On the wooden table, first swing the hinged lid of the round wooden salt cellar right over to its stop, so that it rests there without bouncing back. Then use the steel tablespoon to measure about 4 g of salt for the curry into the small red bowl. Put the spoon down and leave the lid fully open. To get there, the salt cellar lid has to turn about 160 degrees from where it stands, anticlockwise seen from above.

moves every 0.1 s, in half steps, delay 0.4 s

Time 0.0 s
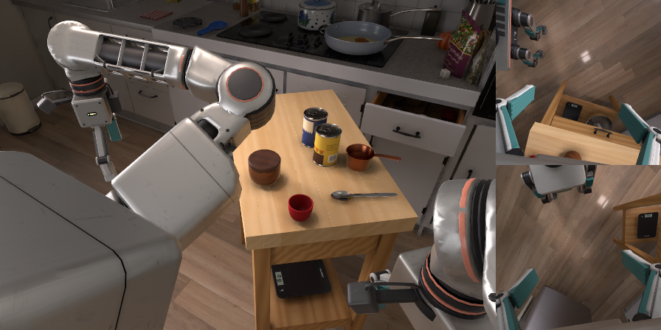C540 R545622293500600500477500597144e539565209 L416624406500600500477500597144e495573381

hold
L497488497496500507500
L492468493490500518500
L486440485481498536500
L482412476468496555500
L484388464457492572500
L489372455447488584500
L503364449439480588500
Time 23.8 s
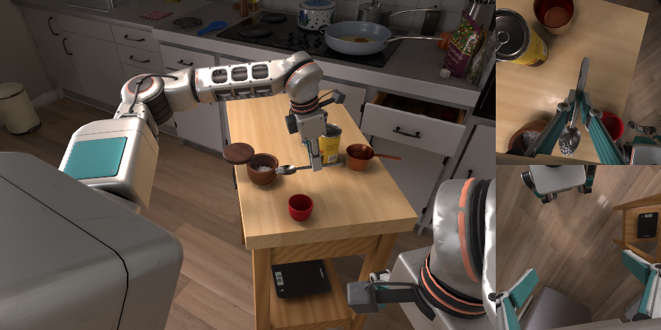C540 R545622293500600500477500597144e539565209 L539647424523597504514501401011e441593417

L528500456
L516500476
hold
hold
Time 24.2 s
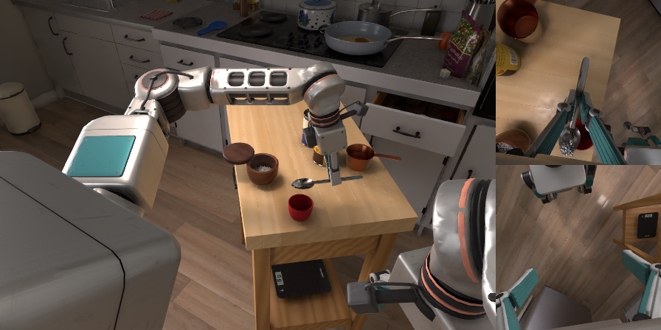C540 R545623293500600500477500597144e539565209 L549647410524597503511501401011e449590415

hold
hold
hold
hold
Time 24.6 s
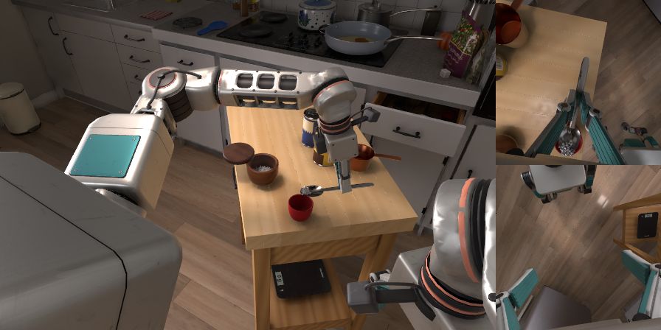C540 R545622293500600500477500597144e539565209 L552647404525597502510500400011e453588414

L498498499501500496500
L496498501501500490500
L494498500501500484500
L491498501501502477500
L487498500503500470500
L484496499503500463500
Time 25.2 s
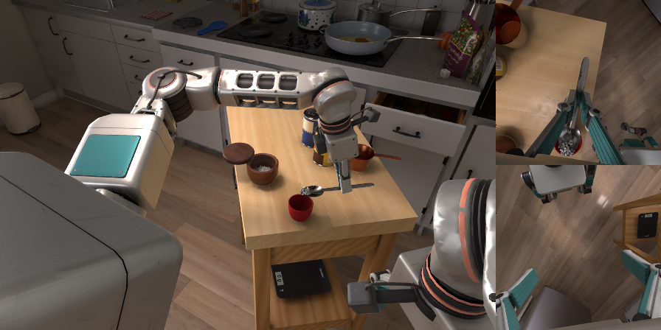C540 R545623293500600500477500597144e539565209 L552647404525597502510500400011e453588414

L480492498502500459500
L480488498503500457500
L478488497503500457500
L478486497503500457500
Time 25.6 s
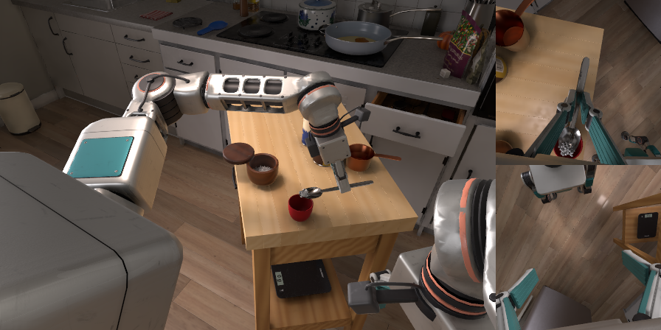C540 R545623293500600500477500597144e539565209 L551647404536593503509500400011e445593417

L474484496503502457500
L473484498503502457500
L471484497503502457500
L471486497502500459500e413576477
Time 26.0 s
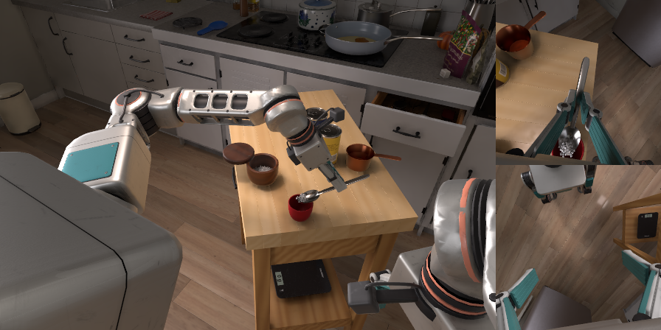C540 R545622293500600500477500597144e539565209 L548645404558582506510500400011e429604419

L474486496501500463500e424564474
L476488497501500469500
L482492498501500475500
L488494498501500484500
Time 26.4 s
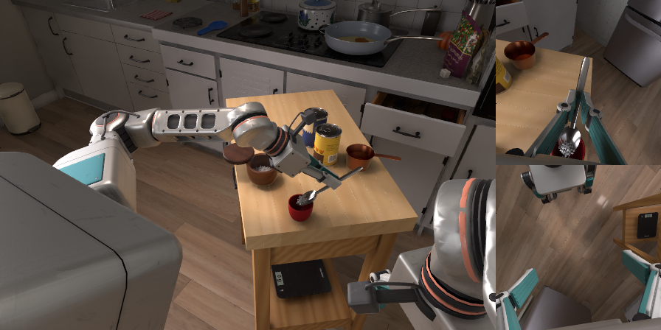C540 R545622293500600500477500597144e539565209 L544643404576565507509500400011e413617418

L494498498501500490500
L498498499
hold
hold
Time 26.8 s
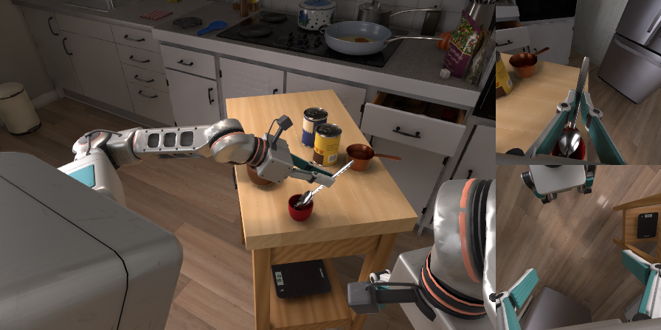C540 R545623293500600500477500597144e539565209 L539640403587549508509500400011e402627414

hold
L504486501501500504500
L512472502499500510500
L531460508499500523500
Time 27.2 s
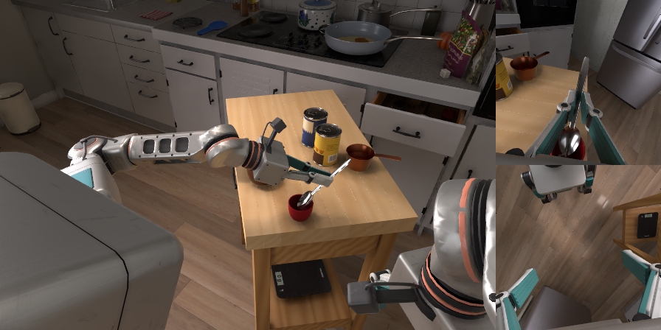C540 R545622293500600500477500597144e539565209 L539640403589545508509500400011e399630413

L552464516498502535500
L578492526497502549500
L598526535496504561500
L607552539497504570500
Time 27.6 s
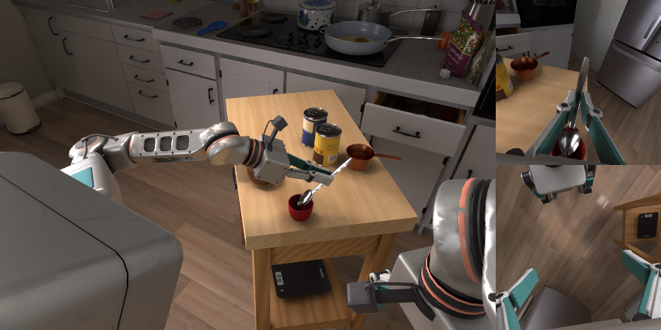C540 R545622293500600500477500597144e539565209 L539638403588546508509500400011e401628413

L608566542496504572500
L597570538498502568500e708396456
L587572535499502563500e700432436
L572576531500502554500
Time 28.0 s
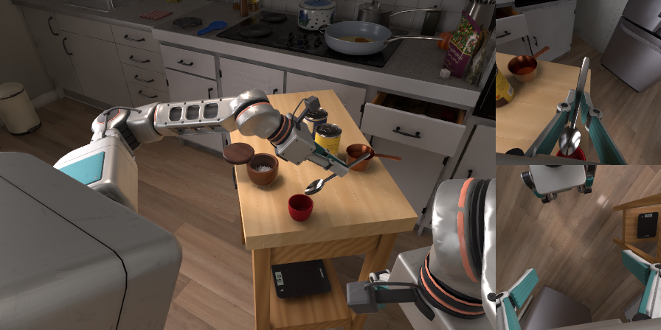C540 R545622293500600500477500597144e539565209 L550636407574567505508500400011e421610419

L559582527501502544500
L543584522500502534500
L529578515502502521500
L515568511502502513500
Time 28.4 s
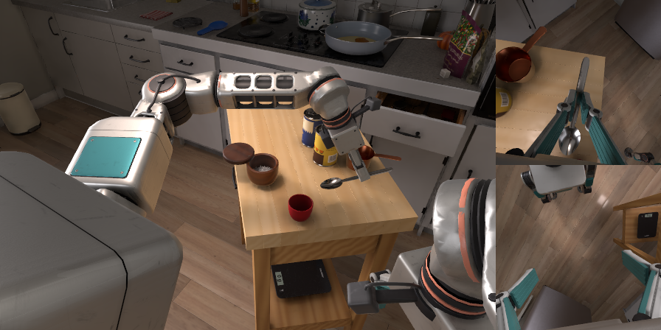C540 R545622293500600500477500597144e539565209 L567647414542591501505499400011e455591414

L508552507
L503534503501500503500
hold
hold
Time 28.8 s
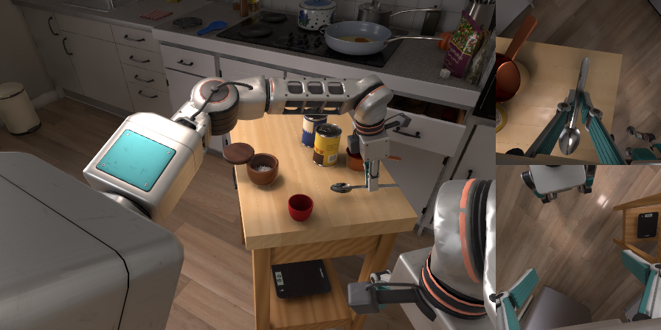C540 R545623293500600500477500597144e539565209 L575661418520598500504499400011e479591404

hold
hold
L499500502500500500529
hold
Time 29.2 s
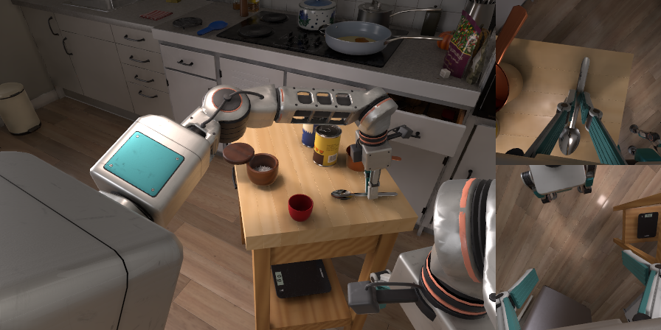C540 R545622293500600500477500597144e539565209 L577667418517598501503500400011e483594402

L500500500
hold
hold
hold
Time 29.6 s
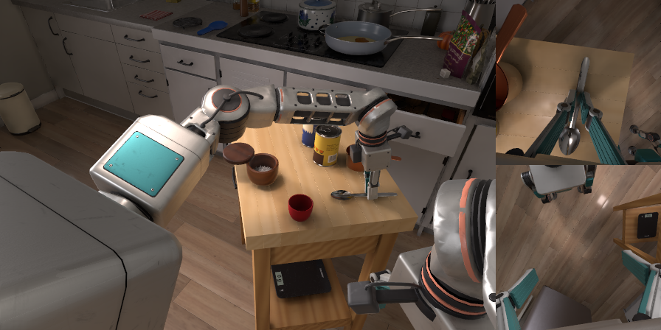C540 R545622293500600500477500597144e539565209 L577668418518598501504500400015e483594402

L500496500
L498482499
L496462499
L492440498e489478501
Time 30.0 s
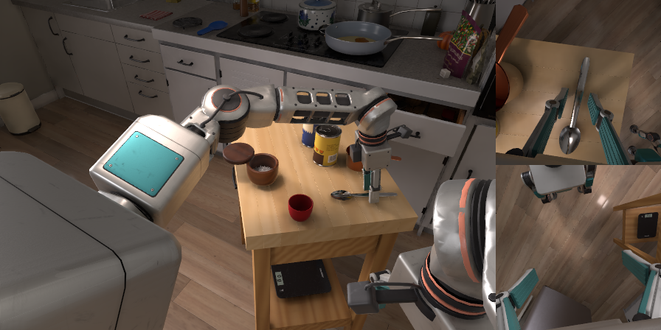C540 R545623293500600500477500597144e539565209 L576667418517598501504500400040e483594402

L485424493501500498506
L476416488
L463412478500500494516
L447412467499500491500
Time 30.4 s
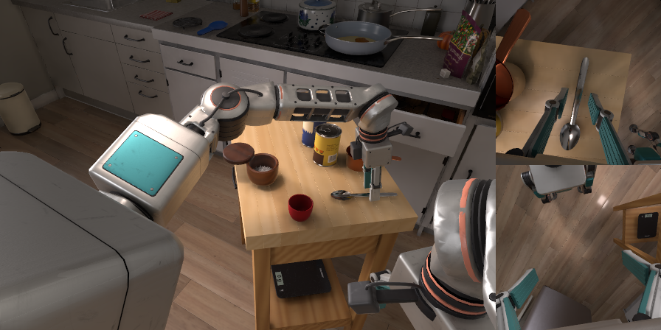C540 R545623293500600500477500597144e539565209 L576664418517598501504500400040e482593402

L439416460499500489509
L437426460499500489500e413476532
L446440464500500492504e427488526
L460456473500500494500
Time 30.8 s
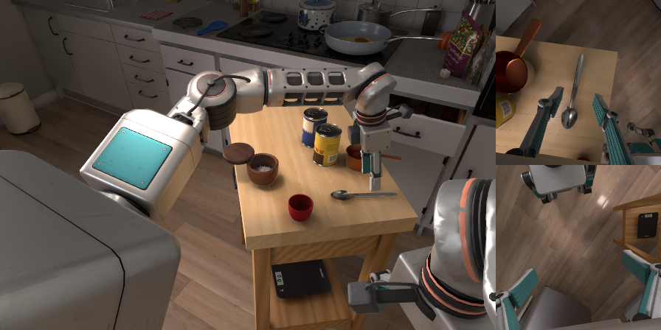C540 R545623293500600500477500597144e539565209 L572650416520598501504501400057e477587403

L476470484499500496500
L486484491
hold
hold
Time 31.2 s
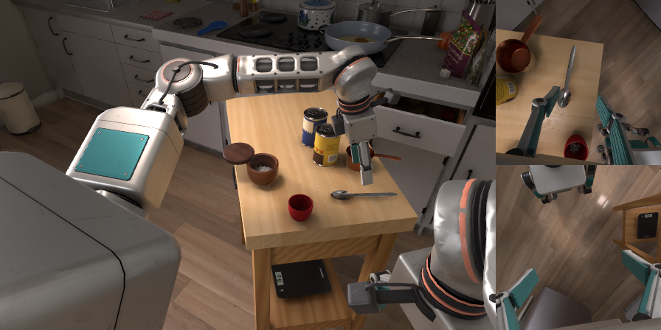C540 R545623293500600500477500597144e539565209 L563639410526597501504501400070e462582409

hold
hold
L500500500
hold
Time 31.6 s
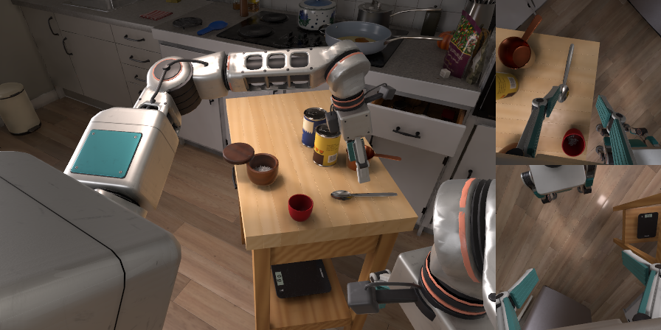C540 R545622293500600500477500597144e539565209 L560635408528596501504500400070e458581410

hold
hold
hold
hold
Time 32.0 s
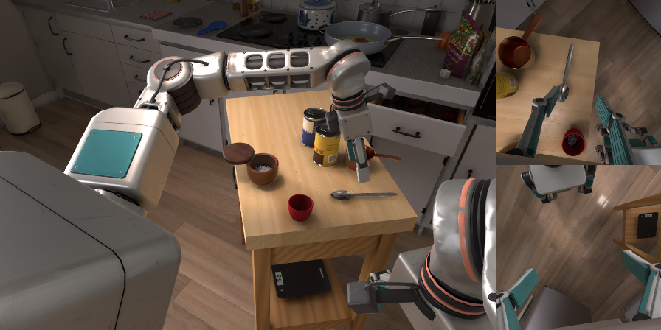C540 R545622293500600500477500597144e539565209 L560635408528596501504500400070e458581410

hold
hold
hold
hold
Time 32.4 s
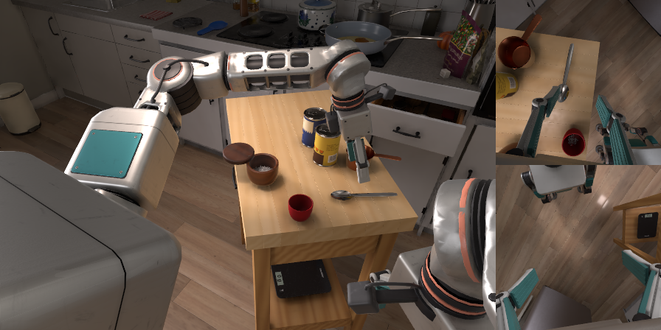C540 R545622293500600500477500597144e539565209 L560635408528596501504500400070e458581410

hold
hold
hold
hold
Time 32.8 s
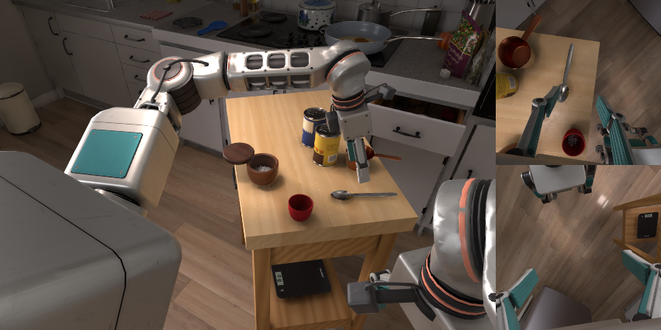C540 R545622293500600500477500597144e539565209 L560635408528596501504500400070e458581410

done
